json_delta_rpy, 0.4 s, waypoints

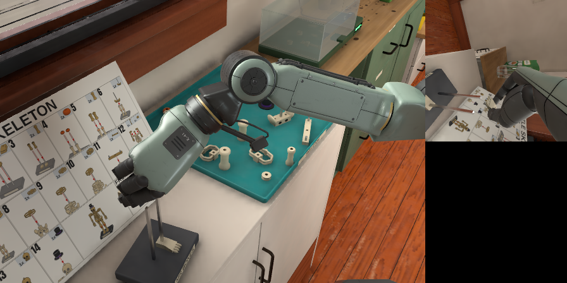R 524 352 195, 68 9 -73, -10 99 3, 4, tips 20 41 148, 21 73 150, 8 54 76, -13 52 67. Camera 165 718 694, 38 -68 -63, -87 -49 0

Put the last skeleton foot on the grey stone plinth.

{"arm": {"position": {"x": -34.0, "y": -3.9, "z": -4.8}, "rotation": {"roll": 0.4, "pitch": 0.3, "yaw": 0.1}, "grip": 0.00, "thumb": {"thumb_x": 2.0, "thumb_y": 10.0, "thumb_z": -3.0}, "index": {"index_x": 1.0, "index_y": -9.0, "index_z": -3.0}, "middle": {"middle_x": -0.1, "middle_y": -0.8, "middle_z": 0.6}, "ring": {"ring_x": 0.0, "ring_y": 0.1, "ring_z": 0.0}}}
